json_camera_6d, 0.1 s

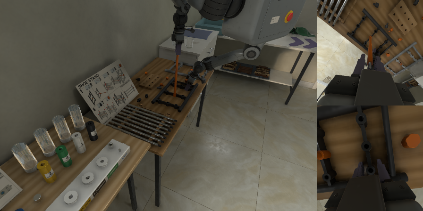R 234 -144 1541, -28 66 70, 46 -55 70, 40. L 128 -355 1260, 0 78 62, -8 -62 78, 30. Base. Camera 862, 0 -78 -62
{"right": {"position": [0.234, -0.144, 1.541], "rotation": [-0.844, -0.516, 0.147, 0.458, -0.549, 0.699], "gripper": 0.040}, "left": {"position": [0.128, -0.355, 1.260], "rotation": [-0.997, 0.049, -0.065, -0.081, -0.618, 0.782], "gripper": 0.030}, "base": [0.000, 0.000, 0.000]}

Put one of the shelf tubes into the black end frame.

{"right": {"position": [0.237, -0.152, 1.532], "rotation": [-0.844, -0.516, 0.148, 0.458, -0.549, 0.699], "gripper": 0.040}, "left": {"position": [0.128, -0.363, 1.253], "rotation": [-0.997, 0.049, -0.065, -0.081, -0.618, 0.782], "gripper": 0.030}, "base": [0.000, 0.000, 0.000]}
